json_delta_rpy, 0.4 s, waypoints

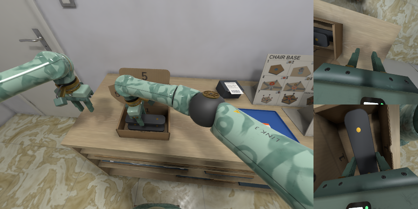R 506 72 82, -3 -20 -98, -100 7 1, 55. L 497 312 168, 1 0 -100, 7 100 0, 36. Base. Head 0 48. Camera 164 1 564, 67 0 -74, 0 -100 0

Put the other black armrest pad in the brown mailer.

{"right": {"position": {"x": 0.7, "y": 0.0, "z": -47.3}, "rotation": {"roll": 0.0, "pitch": -0.5, "yaw": 0.5}, "grip": 0.41}, "left": {"position": {"x": 0.0, "y": -0.4, "z": 0.2}}, "base": {"forward": 0.0, "left": 0.1, "turn_left": 0.0}}
